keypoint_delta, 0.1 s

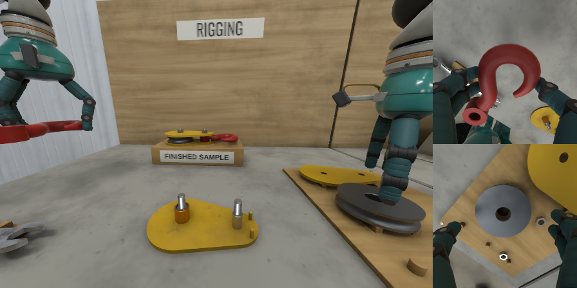R 264 101 209, 0 100 0, 70 0 72, 122, tips 0 -70 146, 12 69 147, -12 69 147. L -323 35 291, 1 100 -1, 81 0 59, 68, tips 0 47 145, 12 -39 147, -12 -38 147. Base. Head 4 14. Camera 175, 0 24 97, 100 0 0

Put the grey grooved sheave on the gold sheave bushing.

R499500500501500500501499500t500499500i500499500m500499500 L500498500488500490512499508t500474496i500521497m500520495 B500500500 E500500
